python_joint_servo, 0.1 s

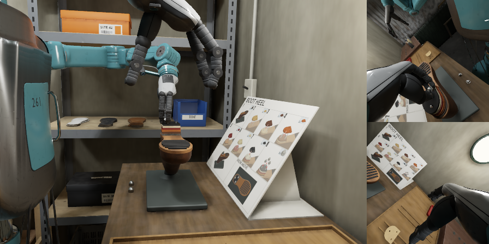R joints 68 72 -26 135 -101 102 -128, 386 -310 318, 0 0 -100, 100 0 0, 96, tips 15 -12 123, 21 106 124, 4 106 125. L joints 100 42 -94 99 118 -61 -44, 449 103 200, 0 1 -100, 8 100 1, 7, tips 11 -35 124, 25 -55 125, 7 -59 125. Torso joints 344. Base. Camera 307 -702 314, 24 96 -15, 97 -24 2
right.servo_j([1.188, 1.253, -0.457, 2.357, -1.770, 1.776, -2.236])
right.gripper.move(0.096)
right.move_thumb(0.015, -0.012, 0.123)
right.move_index(0.021, 0.106, 0.124)
right.move_middle(0.004, 0.106, 0.125)
left.servo_j([1.754, 0.732, -1.645, 1.730, 2.058, -1.059, -0.774])
left.gripper.move(0.007)
left.move_thumb(0.011, -0.035, 0.124)
left.move_index(0.025, -0.055, 0.125)
left.move_middle(0.007, -0.059, 0.125)
torso.move(0.344)
base.move(0.000, 0.000, 0.000)

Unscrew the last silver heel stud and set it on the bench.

right.servo_j([1.185, 1.252, -0.459, 2.355, -1.775, 1.774, -2.239])
left.servo_j([1.887, 0.803, -1.812, 1.929, 1.783, -0.805, -0.169])
left.gripper.move(0.000)
left.move_thumb(0.018, -0.045, 0.121)
left.move_index(0.023, -0.052, 0.124)
left.move_middle(0.006, -0.054, 0.123)
